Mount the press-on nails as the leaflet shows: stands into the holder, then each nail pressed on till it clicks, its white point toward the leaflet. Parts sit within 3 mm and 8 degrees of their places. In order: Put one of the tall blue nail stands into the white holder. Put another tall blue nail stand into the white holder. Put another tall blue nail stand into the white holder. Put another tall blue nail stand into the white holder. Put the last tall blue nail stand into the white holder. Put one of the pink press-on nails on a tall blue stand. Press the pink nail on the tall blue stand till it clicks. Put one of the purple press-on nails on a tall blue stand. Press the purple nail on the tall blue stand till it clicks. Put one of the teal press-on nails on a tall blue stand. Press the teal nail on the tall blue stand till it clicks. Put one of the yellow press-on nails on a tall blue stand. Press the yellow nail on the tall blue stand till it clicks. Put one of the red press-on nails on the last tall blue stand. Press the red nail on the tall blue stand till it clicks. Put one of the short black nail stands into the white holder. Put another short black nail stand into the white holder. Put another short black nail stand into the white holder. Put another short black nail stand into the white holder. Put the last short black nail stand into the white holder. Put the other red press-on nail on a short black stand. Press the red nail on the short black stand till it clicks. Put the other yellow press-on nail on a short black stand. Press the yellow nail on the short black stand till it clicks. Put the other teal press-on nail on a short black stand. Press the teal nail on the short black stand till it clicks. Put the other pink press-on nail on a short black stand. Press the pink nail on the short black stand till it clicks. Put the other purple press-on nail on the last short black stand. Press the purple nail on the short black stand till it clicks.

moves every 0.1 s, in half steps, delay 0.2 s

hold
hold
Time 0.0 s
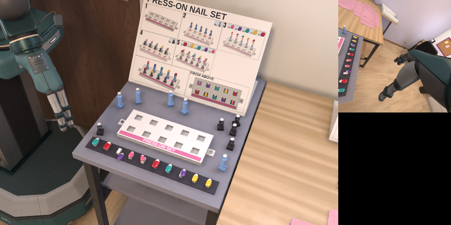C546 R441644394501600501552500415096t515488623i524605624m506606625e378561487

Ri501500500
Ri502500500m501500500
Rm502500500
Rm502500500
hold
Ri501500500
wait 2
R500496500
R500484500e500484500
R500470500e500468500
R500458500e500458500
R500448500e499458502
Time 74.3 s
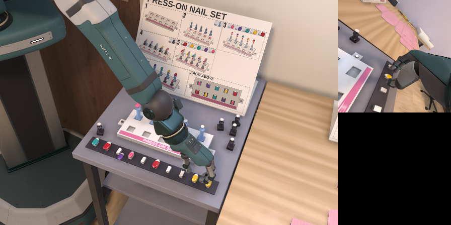C546 R523700391500600500586500449027t515525624i523568625m507567625e441587436

R500506500t500503500i500496500m500495500
Rt500503500i500496500m500495500
Rt500503500i500496500m500495500
Rt500503500i500496500m500495500
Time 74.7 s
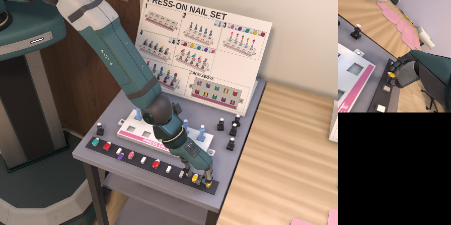C546 R523704391500600500586500449017t515530624i523563625m507561625e442590435

Rt500504500i500496500m499500500
Rt500499500i500496500
Ri500495500
R499496502t500503499i500499499m500496498
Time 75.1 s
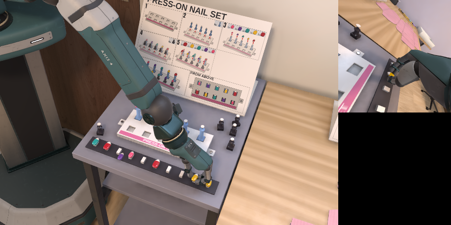C546 R523704391500600499586500449010t515532624i524558625m507558626e442590435

R498482509t500505499i500501500m500496499
R495464522
R491452552503496500500
R488450581503492500500i500499499
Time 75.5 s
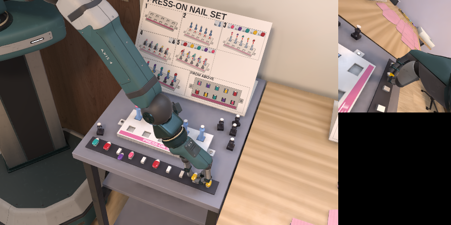C546 R523702392500600500586500449010t515532624i524557625m506557625e442588436

R486454597503490500500
R485458601503490500500
R484464603504490498500
R485470601503490500500
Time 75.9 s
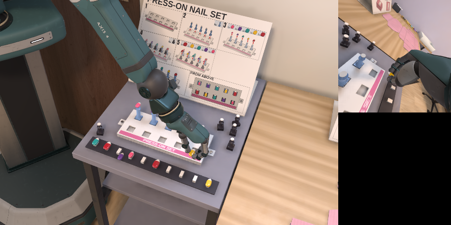C546 R521693404501600501588499452009t515533624i524558625m506557626e439575444

R490484582503490500500
R493496559503494500500
R498502534502496501500
R500504516502498501500
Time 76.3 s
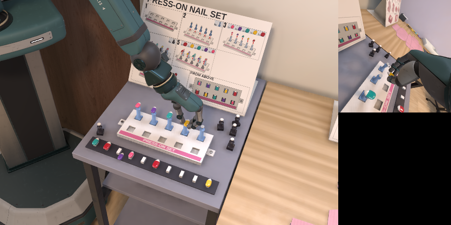C546 R517686427502600503592499460009t515533624i524558625m506557626e437565453

hold
hold
hold
R502504501499496502500
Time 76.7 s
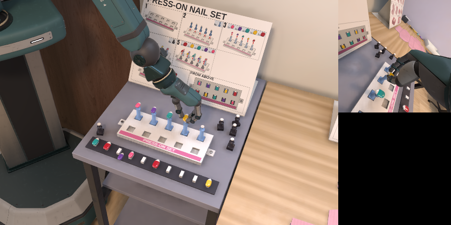C546 R517687431502600504592500461009t515533624i524558625m506557626e437565455

R503510503496492502500
R500514503496492502500
R500514503497494500500
hold
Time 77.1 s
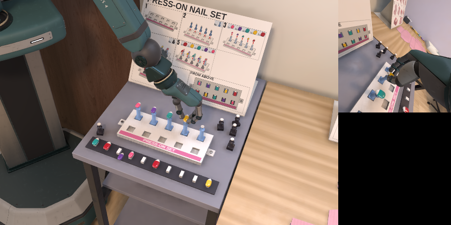C546 R517688431501600502594500465009t515533624i524558625m506557626e438566455

hold
R500500500500500500500
hold
Rt500502500
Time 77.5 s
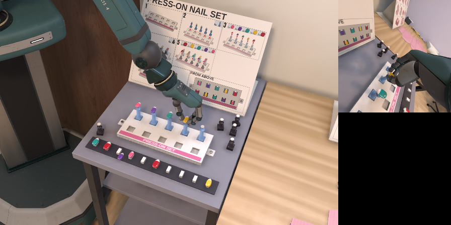C546 R517689432501600501594500466009t515533624i524558625m506557626e438567455

Rt500501500m500499500
Rt500499500i500501500m500501500
Rt500497500i500503500m500503500
hold
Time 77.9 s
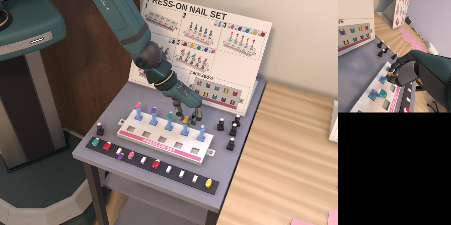C546 R517690432500600501594500466010t515532624i524558625m506557626e438567455

hold
Rt500501500i500502500m500504500
Rm500503500
R498496499
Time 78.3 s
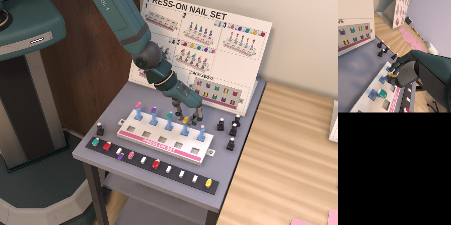C546 R517690432500600501594500466015t515530624i524560625m506560626e438567455

R498492499
R500488500i500501501
R503486500
R503488500499498502500
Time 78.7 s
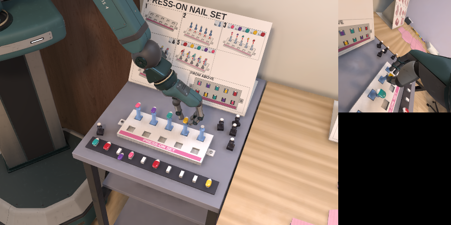C546 R517688431501600501594500466016t515531624i524562625m506563626e438566455

R503492500
hold
hold
R500500500
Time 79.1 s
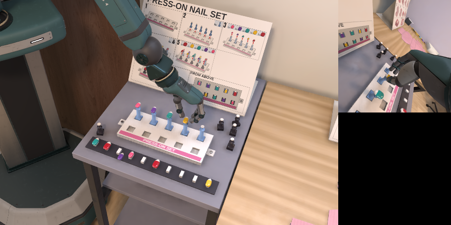C546 R518686431500600500594500467016t515531624i524563626m506563626e437565455

R501500498
R508500496
R515500491
R516500490
R512502492
R505504497
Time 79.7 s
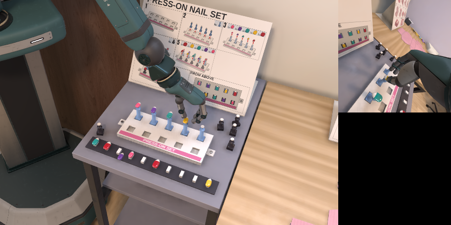C546 R520686430500600500594500467016t515531624i524563626m506563626e438566455

R501506498
R500508500
R497512500
R497514500
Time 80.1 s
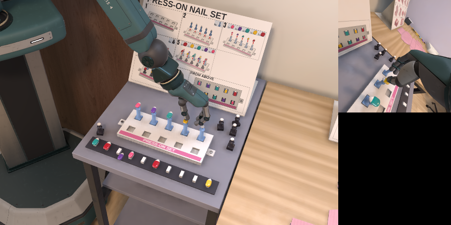C546 R521687429500600500594500467016t515531624i524563626m506563626e439567454

R497516500
hold
Rt499498501
hold
